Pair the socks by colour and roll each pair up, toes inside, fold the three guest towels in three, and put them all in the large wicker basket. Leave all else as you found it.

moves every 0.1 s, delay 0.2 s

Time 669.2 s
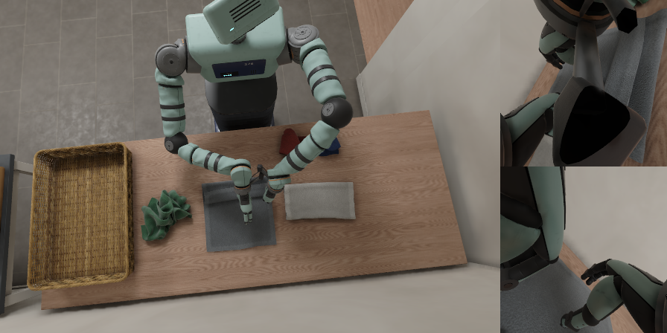C578 R497778263502595469508469405063t513502604i518577605m503577605e426754331 L519783284510596527531471591000t513464604i521459605m504463604e564688334

hold
R496499501499498500500 L500498501
R491498502498495500500t500501500m500499500 L500498501500501500500
R488497504498493500500 L500497501501502500500
R487497506498491500500e474494500
R489494510498489499500 L499498502500501500500
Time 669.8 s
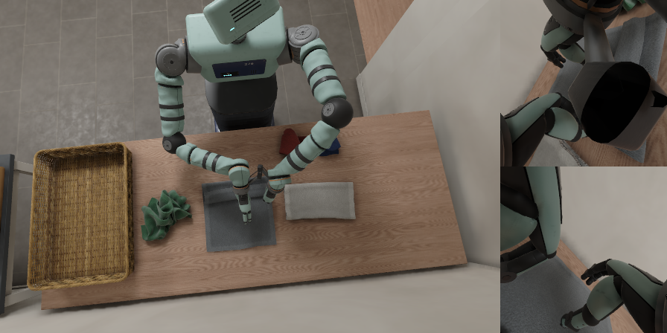C578 R495778264504594467513467406062t513502604i518577605m503577605e421754331 L519783284510596527532471590000t513464604i521459605m504463604e564688334

R491490514499488499500
R493489518499489500500 L499498501500502500500
R496490520499490500500i500499500
R499493522498492499500 L500498501500502500500
R501494524498494499500t500501500 L500497502500502500500
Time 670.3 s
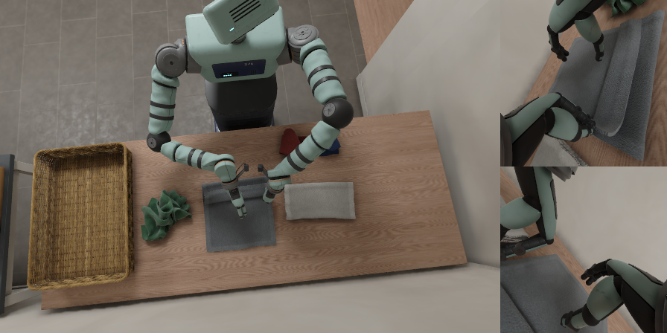C578 R490774271512593466531464412062t513502604i518577605m503576605e407751333 L518783284511595528535470589000t513464604i521459605m504463604e565689334

R502495524498495499500 L500495502501503500500
R504496525497495499500t500502500i500499500e492502506 L500494502501503500500
R505498524497496498500t500501500m500499500 L499494503500503500500
R505498521497497498500t500502500 L499493503500504500500
R506499518497498499500t500501500i500499500m500498500 L499492503500504500500
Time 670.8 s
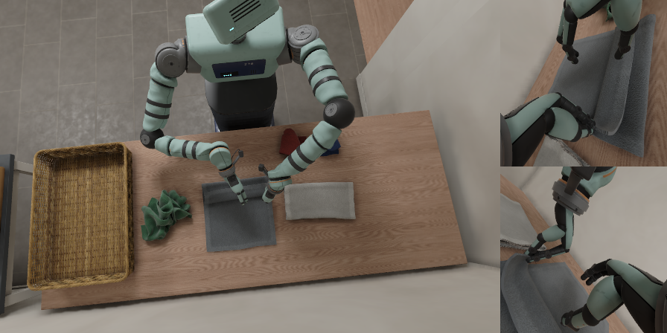C578 R491772283518591463540459418060t513503604i518576605m503576605e402754337 L518781285512595528539469587000t513464604i521459605m504463604e566689335

R509501516497500499500i500498500 L499490504500504500500
R512504514497501498500t500501500 L499487506500505500500
R514507513497501498500 L499485508500505500500e502492503
R514509511497502499500t500501500m500499500 L498485509500504500500
R512509508497502499500t500501500i500499500 L498487508500503500500
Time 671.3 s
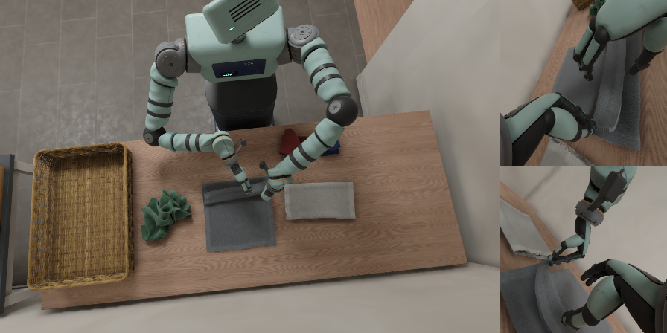C578 R496774292521588458539453421057t513504604i518574605m503574605e405760341 L518776287515595527546469583000t513464604i521459605m504463604e568685336

R509510504498503499500t500501500m500498500 L499491506
R506510500499504499500t500501500m501500500e510509501 L499494504
R504509499499504500500t500501500i500499500m500499500 L499496503
R503507497498505500500t500501500 L499497502499500501500
R502502495499504499500t500501500m500499500
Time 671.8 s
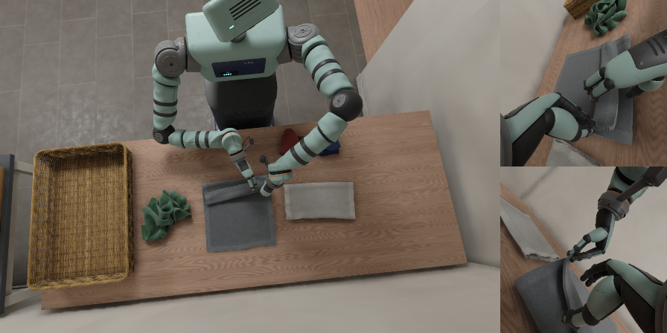C578 R501780294520586454534449421055t513505604i518573605m503573605e411766344 L517771290516595526549469581000t513464604i521459605m504463604e569682338

R500500493499503499500t500501500i500499500 L500498502499500500500
R499498491m500499500 L500498502499499500500
R498498489499501500500t500501500m500500501
R498498489499502500500i500499500m500499500 L500499501499499501500
R497498491499502500500t500502500m500498500
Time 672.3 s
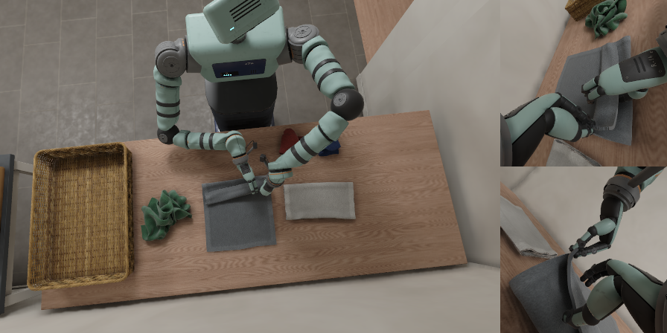C578 R501781290518585451529448420053t513506604i518572605m503572605e414767343 L517771290515596525549471582000t513464604i521459605m504463604e569681338

R494498493499502500500t500505500i500497500 L501499501499499500500
R490499494499503500500t500502500i500498500m500498500 L500499501499499500500
R488500495499504500500e493498500 L500500500
R487501496499503499500m500500501 L500500500499499501500
R487500495499503500500m500499500 L500500500
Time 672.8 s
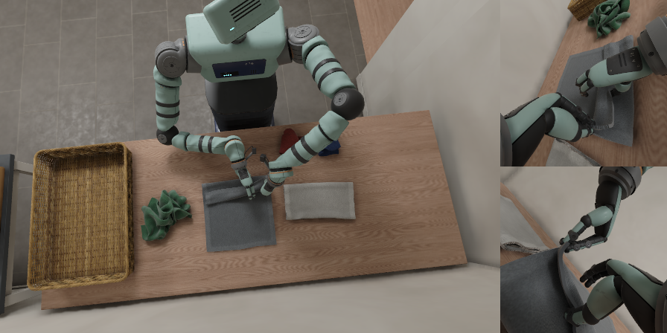C578 R498782285515584449525446419048t513510604i518570605m503570605e412766343 L517771289513596524548473584000t513464604i521459605m504463604e569681338

R487499495499503500500 L501500500
R487500496500503500500t500505500i500497500m500498499 L501501500499499500500
R488500497500503500500t500501500i500499500m500499500 L501501500
R488499496500503500500t500505500i500497500m500498500 L500501501
R489499496500503500500t499500500i500499500m500500501 L500501500499499500500
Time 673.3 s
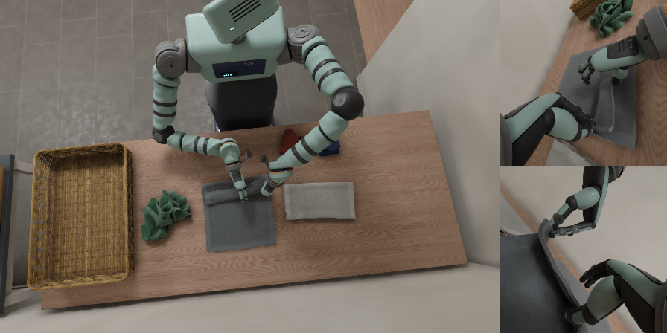C578 R491782281513584447520446419045t513511604i518568605m503569605e408766345 L517772289512597522547475585000t513464604i521459605m504463604e569682338

R491499498500503500500m500499500e496497499
R493498499 L500499500
R496498500t500499500i500501500 L500499501
hold
hold
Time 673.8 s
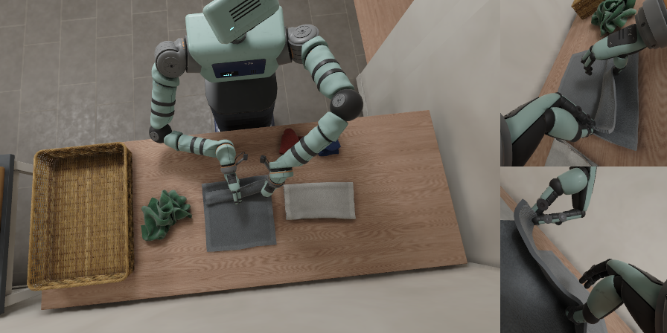C578 R485783279511584447516446418043t513512604i518567605m503568605e405765345 L517773288512597522546475585000t513464604i521459605m504463604e569682338

hold
R500499501500501500500t500501500i500499500
Rt500505500i500497500m500498500
R500499502t500502500i500498500
R500499503501500501500t500502500m500499500
R500499503501501501500t500506500i500496500m500497500
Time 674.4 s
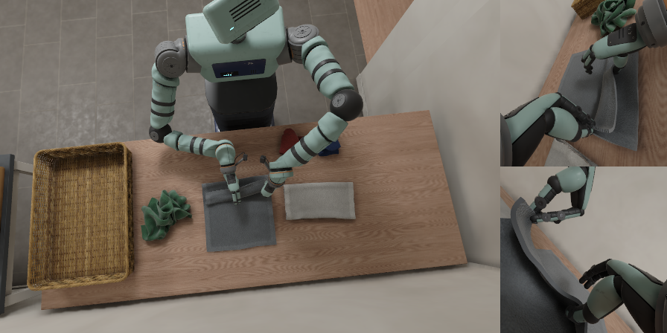C578 R485783280510584447516446418039t513514604i518566605m503566605e406765345 L517773288512597522546475585000t513464604i521459605m504463604e569682338

R500499502501501500500t500504500i500495500m500495500
R500499502501501500500t500504500
R500499503502501500500t500504500i500495500m500495500
R499499503i500496500m500495500
R499499503501500500500t500504500i500496500m500495500
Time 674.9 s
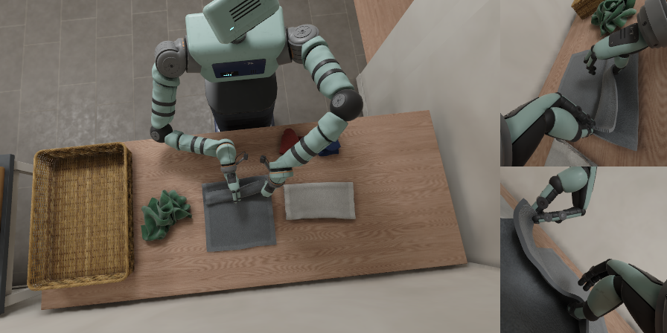C578 R485783281509586449515448416030t513518604i518561605m504561605e407766346 L517773288512597522546475585000t513464604i521459605m504463604e569682338

R500499503502501501500t500504500i500496500m500495500
R500499503t500504500i500496500m500495500
R500499503501500500500t500504500i500496500m500495500
R500499503502500500500t500504500i500495500m500495500
R500498502502501500500t500504500i500495500m500496500
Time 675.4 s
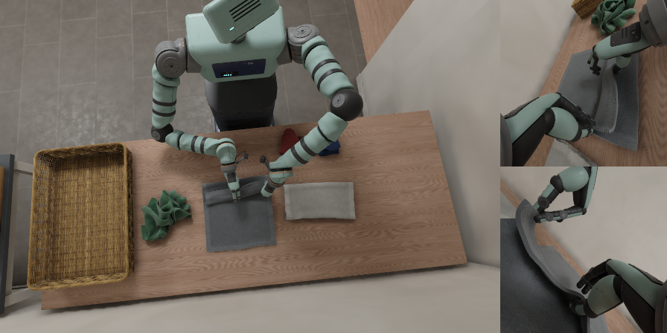C578 R485784282508587451514451414017t513524604i518555605m504554605e407767346 L517773288512597522546475585000t513464604i521459605m504463604e569682338

R500498502502501500500t500504500i500495500m500495500
R500498503502501501500t500504500i500495500
R500498503503500501500t500505500i500495500m500495500
R499499503t499505500i500495500m500495500
R499499502501500500500t499505500i500495500m500495500
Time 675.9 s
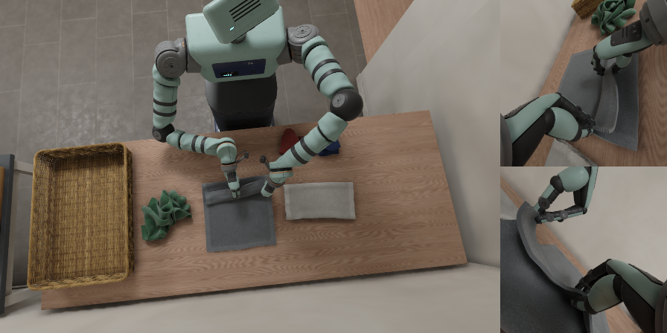C578 R485784283506589455514455412005t513530605i518547605m504547605e408767346 L517773288512597522546475585000t513464604i521459605m504463604e569682338

Rt500505500i500494500m500494500
R500498501t500507499i500493498m500494499
Rt500506499
Rt500512497i499493498
Rt501518495i498491497m501494497
